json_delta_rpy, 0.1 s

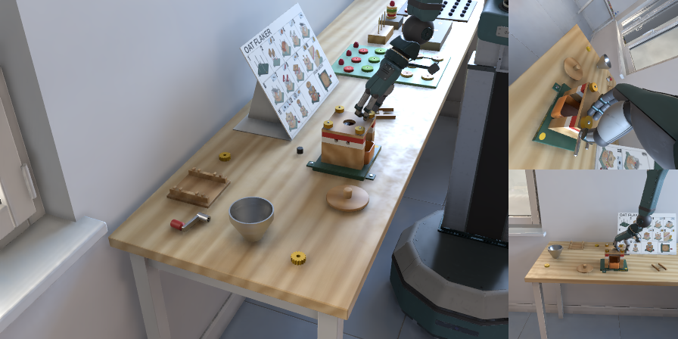R 406 -311 133, -11 -29 -95, 95 -32 0, 28, tips 15 25 124, 21 68 125, 4 69 125. Base. Camera 1742 47 849, -74 -39 -54, -44 90 -5

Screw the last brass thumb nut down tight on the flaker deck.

{"arm": {"position": {"x": 0.4, "y": 0.5, "z": -0.5}, "grip": 0.10}}
